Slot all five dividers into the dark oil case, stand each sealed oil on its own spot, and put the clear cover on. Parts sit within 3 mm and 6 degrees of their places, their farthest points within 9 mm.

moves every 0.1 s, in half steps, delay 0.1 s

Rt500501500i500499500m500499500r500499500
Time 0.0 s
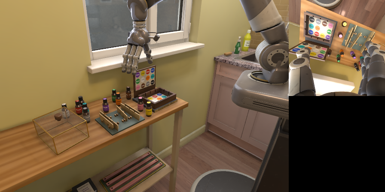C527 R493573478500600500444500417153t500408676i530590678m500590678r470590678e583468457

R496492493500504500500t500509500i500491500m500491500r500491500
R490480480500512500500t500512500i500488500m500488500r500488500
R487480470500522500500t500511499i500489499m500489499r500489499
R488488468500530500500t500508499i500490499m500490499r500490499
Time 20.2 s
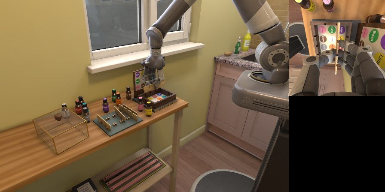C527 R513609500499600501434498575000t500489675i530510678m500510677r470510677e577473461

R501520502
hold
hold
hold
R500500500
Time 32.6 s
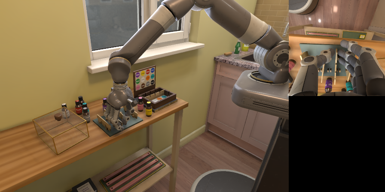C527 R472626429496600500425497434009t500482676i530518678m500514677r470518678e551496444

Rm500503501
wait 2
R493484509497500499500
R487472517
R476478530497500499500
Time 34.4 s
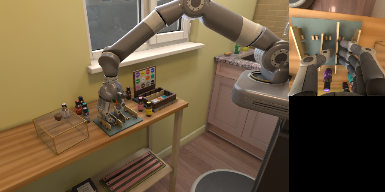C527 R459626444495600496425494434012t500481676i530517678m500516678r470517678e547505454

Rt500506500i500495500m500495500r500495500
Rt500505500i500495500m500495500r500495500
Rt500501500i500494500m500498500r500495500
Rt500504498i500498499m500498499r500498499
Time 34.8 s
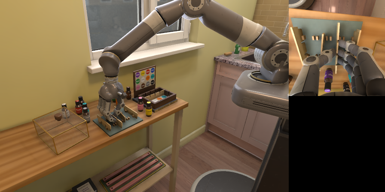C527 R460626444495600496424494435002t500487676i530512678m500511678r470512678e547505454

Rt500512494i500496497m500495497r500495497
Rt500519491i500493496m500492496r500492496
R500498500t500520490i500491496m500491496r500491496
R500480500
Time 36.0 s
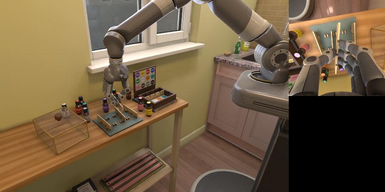C527 R467606449494600498410494457000t500489675i530511678m500510678r470510678e557489453

R550482540499534498500
R551488542501534497500
R551490542501534497500
R551494542501534497500
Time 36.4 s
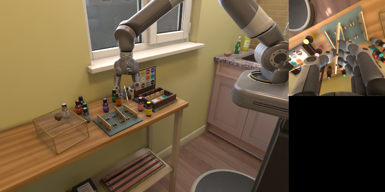C527 R476602457495600499402495480000t500489675i530511678m500510678r470510678e565481454

R552498544502534499500
R552498541500534500500
R552498541499534498500
R552500544501534497500
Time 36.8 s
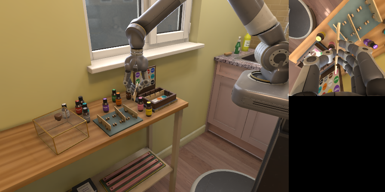C527 R488601467495600501400495506000t500489675i530511678m500510678r470510678e573475455

R552500544501536497500
R551500542499534498500
R552500541499534498500
R551502542501534497500
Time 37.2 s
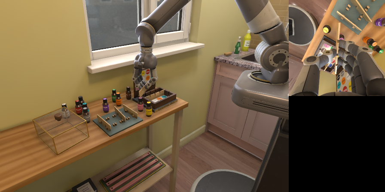C527 R499600476496600501406496533000t500489675i530511678m500510678r470510678e578471456

R551506542501534497500
R551512542499534498500
R550520540499534498500
R542532536499532498500
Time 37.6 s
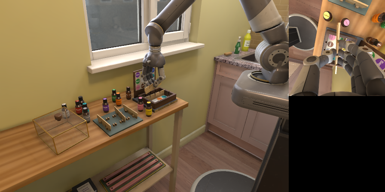C527 R511601485498600502418497557000t500489675i530511678m500510678r470510678e583468457

R532542527499526498500
R519544517502516499500
R509534507501506502500
R503518501500502500500
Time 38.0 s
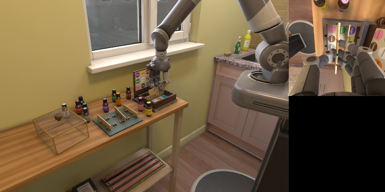C527 R519609492499600501432499573000t500489675i530511678m500510678r470510678e581470459

hold
hold
hold
hold
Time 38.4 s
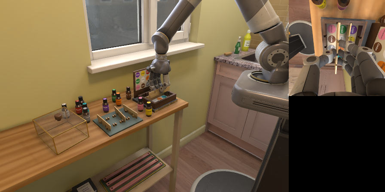C527 R520613493499600501433499575000t500489675i530511678m500510678r470510678e580471460

hold
R501506497503498498500
R501512497507498496500
R501516497
R499514498
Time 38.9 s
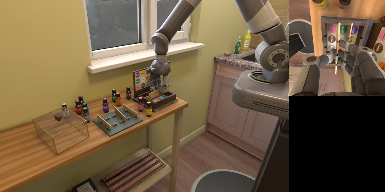C527 R520614492500600503433498574000t500489675i530510678m500510678r470510678e578472459

R500510500
R499504498
R499506498498500504500
R501512502494500506500
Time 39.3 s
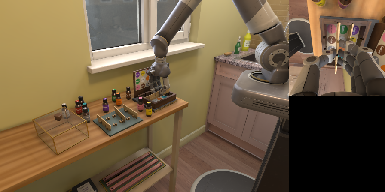C527 R520616492501600504433498574000t500489675i530511678m500510678r470510678e577473459

R502514503
R499514503498500501500
hold
hold
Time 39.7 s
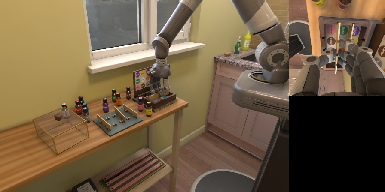C527 R520619492499600502433498574000t500489675i530511678m500510678r470510678e576474461

hold
R502502499501500502500
R502504499502500503500
R502512499503500505500
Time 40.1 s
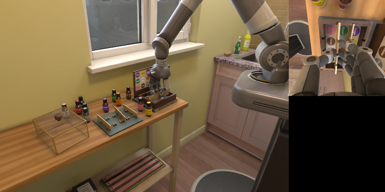C527 R520619492498600502433497574000t500489675i530511678m500510678r470510678e576474462

R502522499505500504500
R502526499505500504500
R502524499505500504500
R502514499
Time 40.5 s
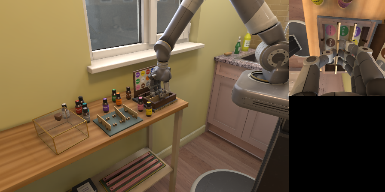C527 R520622492495600505433493574000t500489675i530511678m500510678r470510678e575474461

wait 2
R500502500t500509496i500495498m500495498r500495498
R500500500t500501500i500499500m500499500r500499500
Rt500498500i500501500m500501500r500501500
Rt500497500i500503500m500503500r500503500
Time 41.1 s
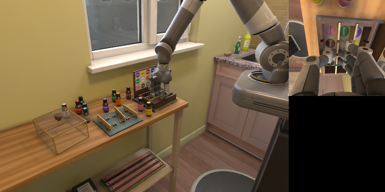C527 R520624492494600506433491574000t500488676i530511678m500511678r470511678e575475460

Rt500497500i500504500m500504500r500504500
Ri500503500
Rt500497500i500503500m500502500r500503500
Rt500496500i500503500r500503500
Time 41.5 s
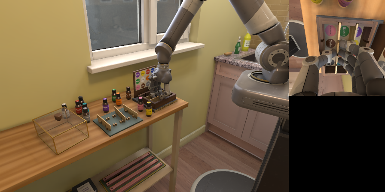C527 R520624492494600506433491574003t500487675i530513678m500513678r470512677e575475460

R500498500i500503500
R500482500t500495501m500502500r500503501
R500464500m500501500r500503501
R496448498500510500500i500500501r500501500
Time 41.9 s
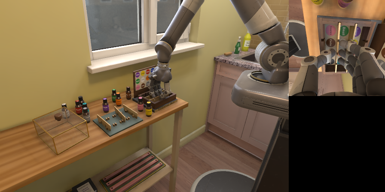C527 R520622492494600506433491574008t500484675i530516678m500515678r470515678e576474460

R491440493500520500500t500500501
R486446488500528500500i500499500r500499500
R479458484500532500500
R473468479500534500500
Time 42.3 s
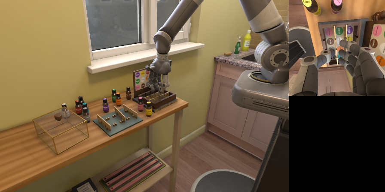C527 R518610490494600507446491584009t500483676i530516678m500515678r470515678e581469455

R470474476502534499500
R466478474502534499500e483506464
R465484472500534500500
R464490470500534500500
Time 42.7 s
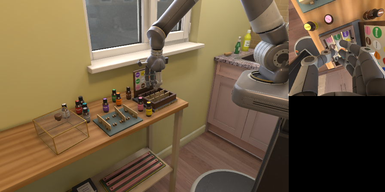C527 R511604485497600509470491595009t500483676i530515678m500515678r470515678e580469448

R464492470500534500500
R464494470500534500500
R462496471500534500500
R463500469500534500500
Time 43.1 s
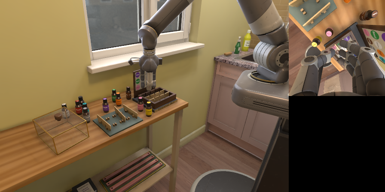C527 R504602479499600509493491599009t500483676i530515678m500515678r470515678e575472442

R464502470500534500500
R464502470500534500500
R462504471500534500500
R462508471501534502500
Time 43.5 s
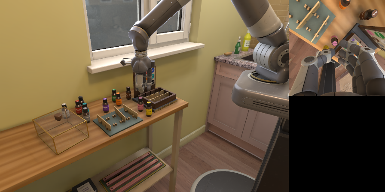C527 R495603472502600509523491597009t500483676i530515678m500515678r470515678e569477436

R464510470501532502500
R467514471500532500500
R468518473500534500500
R467524475500534500500
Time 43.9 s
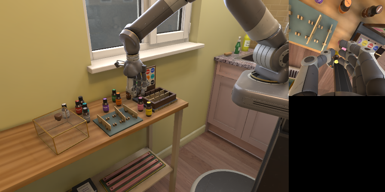C527 R487605465505600508547490588009t500483676i530515678m500515678r470515678e563483431

R471530478500534500500
R478538483500534500500
R483540487501532502500
R488540491501524502500
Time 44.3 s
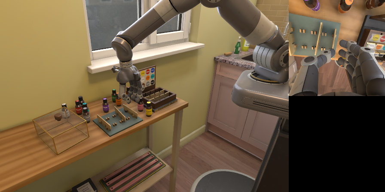C527 R481612461507599507566490574009t500483676i530515678m500515678r470515678e556492427

R495534496498512501500
R500522500498504501500
hold
hold
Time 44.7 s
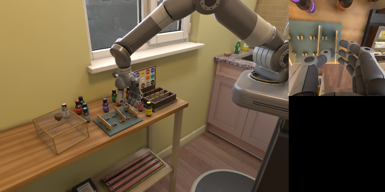C527 R480619460507600506575490566009t500483676i530515678m500515678r470515678e552497426

R499498498500500500500
R500500500
R501502502
R500514500
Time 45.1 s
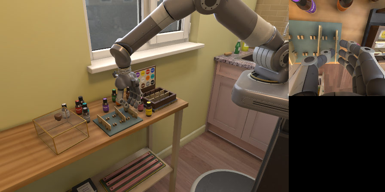C527 R480619460507600506575490566009t500483676i530515678m500515678r470515678e552497426

R500528500
R500532500
R500528500
R500516500
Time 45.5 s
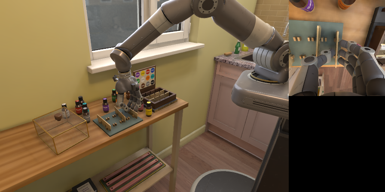C527 R479625459508600506575490566009t500483676i530515678m500515678r470515678e551499426

hold
hold
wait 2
Rt500505499i500496500m500497500r500496500
R500502500m500496500
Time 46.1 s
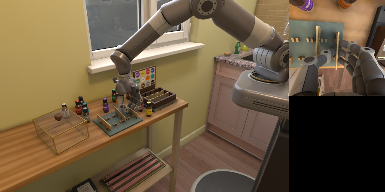C527 R479626459507600506575490566009t500483676i530515678m500515678r470515678e550500426

Rt500505500i500495500r500495500
Rt500504500i500495500m500496500r500495500
Rt500499500i500501500m500496500r500501500
Rt500501499i500499499m500501500r500499499
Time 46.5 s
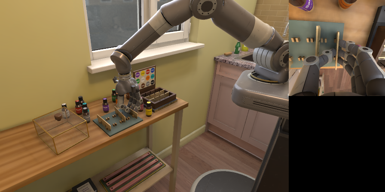C527 R479626459507600506575490566001t500487676i530511678m500511678r470511678e550501426

Rt500508496i500496498m500498498r500496498
Rt500516493i500492497m500494497r500492497
Rt500519491i500490496m500491496r500490496
hold
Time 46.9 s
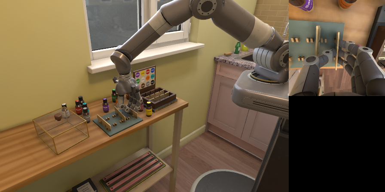C527 R479626459507600506575490566000t500488675i530511678m500511677r470510678e550501426

Ri500490496r500490496
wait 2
R501478502
R503454501
R508428505
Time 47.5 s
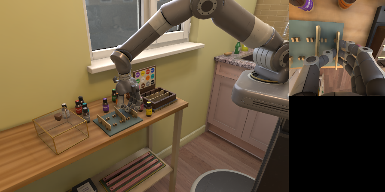C527 R479626459508600506575490566000t500489675i530511678m500511677r470510678e550500426

R515412514
R531414533
R549428552501500497500
R563454567501498497500
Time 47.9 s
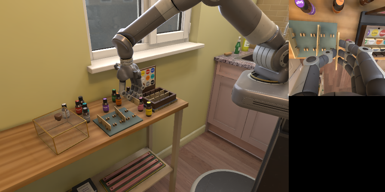C527 R482609462507600506575491566000t500489675i530511678m500511677r470510678e558489427

R570480575
R574500577
R573514575501500497500
R562534561
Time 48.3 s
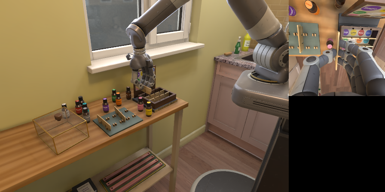C527 R498601479507600507574490566000t500489675i530511678m500511677r470510678e566479433

R546548547502498499500
R525548527
R510538508
R501520502
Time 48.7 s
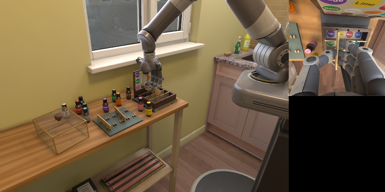C527 R509610489508599507573489567000t500489675i530511678m500511677r470510678e565480438

hold
hold
hold
R502508499
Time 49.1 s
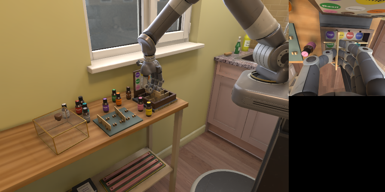C527 R509613490508599508573489567000t500489675i530511678m500511677r470510678e564481439

R502516499
R500520500
R500520500
R500524500
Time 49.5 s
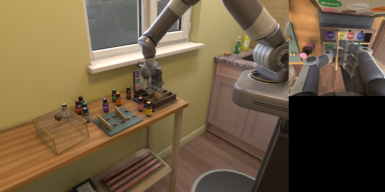C527 R509616489508599508573489567000t500489675i530511678m500511677r470510678e563482439

R502524499
R500516500
hold
R501500502
